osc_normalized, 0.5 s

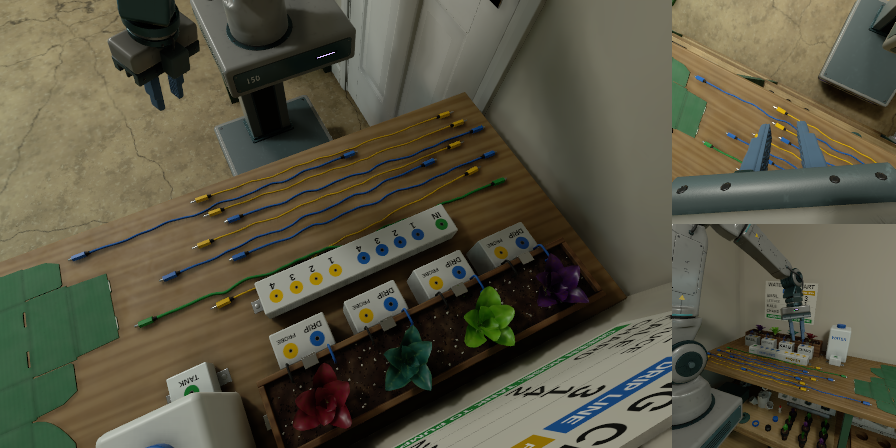R 379 -244 262, -10 -23 -97, -49 86 -15, 28. Camera 891 -186 714, -37 18 -91, 43 90 0

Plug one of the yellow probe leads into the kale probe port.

[0.660, 0.005, -0.291, -0.278, 0.215, 0.662, 0.49]
